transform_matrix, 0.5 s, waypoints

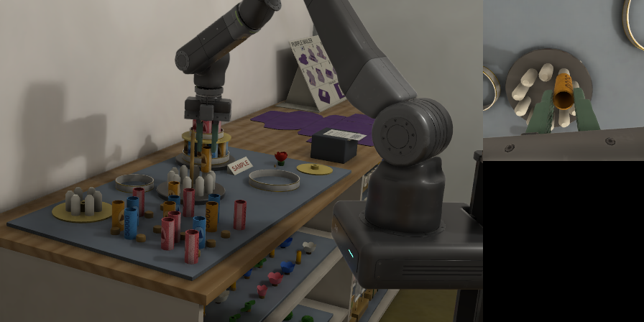R 422 -448 123, 0 0 -100, -99 16 0, 24. Base. Camera 524 1281 595, -11 -95 -28, -99 9 5
matrix: -0.159 -0.987 -0.002 0.422 -0.987 0.159 -0.003 -0.448 0.003 0.002 -1.000 0.123; gripper: 0.024
base: 0.000 0.000 0.000

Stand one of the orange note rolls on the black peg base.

matrix: -0.159 -0.987 -0.003 0.422 -0.987 0.159 -0.001 -0.448 0.002 0.003 -1.000 0.088; gripper: 0.039
